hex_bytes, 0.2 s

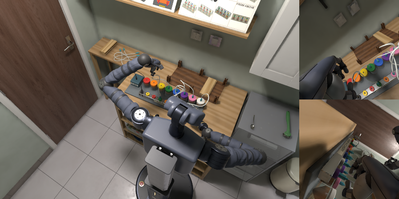R 295 1251 783, 22 17 96, -98 1 22, 9, tips 17 30 106, 18 65 107, 6 43 73, -10 40 65, -22 39 59. L 15 976 921, 0 100 0, -50 1 -86, 15, tips 17 -26 106, 17 -69 107, 7 -44 74, -10 -40 66, -21 -39 59. Base. Camera 2204, -2 81 58, 100 3 0

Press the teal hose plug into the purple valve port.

83780388F800800800DEA800800800800800800800800800800800800800800800800800800800800800D7A800800800800800800800800800800800800800800800800800800
